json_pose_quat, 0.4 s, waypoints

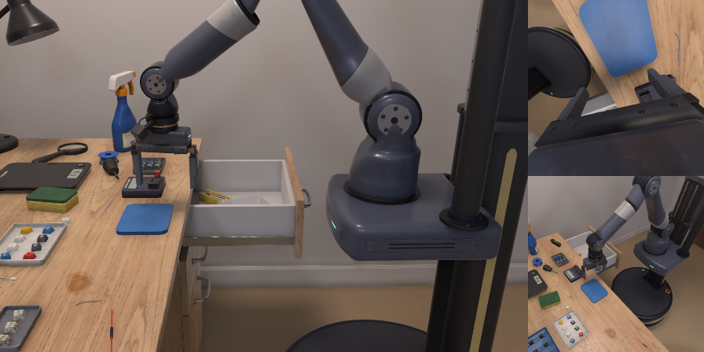R 530 -47 232, 0 -1 -100, 99 -14 0, 110. Camera 365 1053 683, -4 -93 -37, -100 4 1
{"arm": {"position": [0.530, -0.047, 0.232], "rotation": [0.005, 0.756, 0.655, -0.003], "gripper": 0.110}}

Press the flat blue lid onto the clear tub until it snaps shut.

{"arm": {"position": [0.568, 0.007, 0.215], "rotation": [0.002, 0.709, 0.705, 0.002]}}
